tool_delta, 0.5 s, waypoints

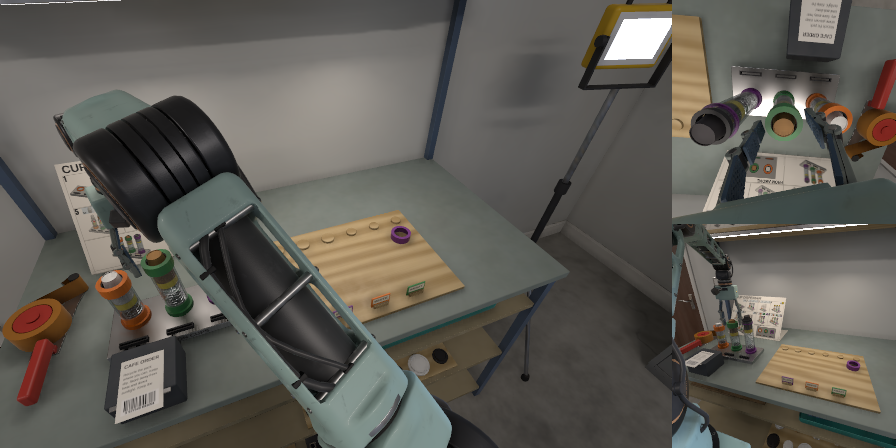R -379 498 474, 0 100 0, -76 0 -65, 72. Base. Camera 691, 0 65 76, 100 0 0

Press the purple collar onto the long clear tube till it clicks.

R476469455500500500500 B500500500
